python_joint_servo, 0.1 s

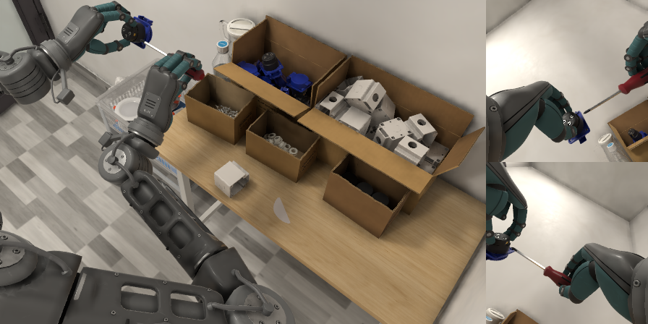R joints 51 50 -81 134 -57 -72 93, 506 -80 1025, 96 14 -24, 23 9 97, 18, tips 15 31 123, 20 64 125, 4 64 125, -12 62 121. L joints 45 45 -66 140 -33 -79 76, 506 92 1031, 87 -6 -50, -50 1 -87, 27, tips 16 -25 124, 23 -68 125, 6 -67 125, -11 -44 56. Torso joints 250. Base. Camera 91 -573 1579, 46 39 -80, 65 -76 0
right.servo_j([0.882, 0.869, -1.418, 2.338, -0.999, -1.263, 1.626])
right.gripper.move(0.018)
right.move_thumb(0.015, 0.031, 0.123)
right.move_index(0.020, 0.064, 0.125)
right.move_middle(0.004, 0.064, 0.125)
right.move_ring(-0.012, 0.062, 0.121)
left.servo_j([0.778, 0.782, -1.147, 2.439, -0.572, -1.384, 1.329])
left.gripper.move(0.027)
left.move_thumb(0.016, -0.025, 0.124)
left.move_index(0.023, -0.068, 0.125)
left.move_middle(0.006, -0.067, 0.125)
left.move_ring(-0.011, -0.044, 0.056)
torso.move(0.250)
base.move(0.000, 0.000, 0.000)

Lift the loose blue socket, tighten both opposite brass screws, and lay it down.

right.servo_j([0.857, 0.825, -1.494, 2.157, -1.428, -1.314, 1.822])
right.gripper.move(0.003)
right.move_thumb(0.017, 0.059, 0.111)
right.move_index(0.020, 0.046, 0.118)
right.move_middle(0.005, 0.056, 0.121)
right.move_ring(-0.011, 0.059, 0.120)
left.servo_j([0.863, 0.731, -1.018, 2.446, -0.133, -1.509, 1.191])
left.gripper.move(0.012)
left.move_thumb(0.017, -0.046, 0.118)
left.move_index(0.022, -0.056, 0.122)
left.move_middle(0.006, -0.057, 0.121)
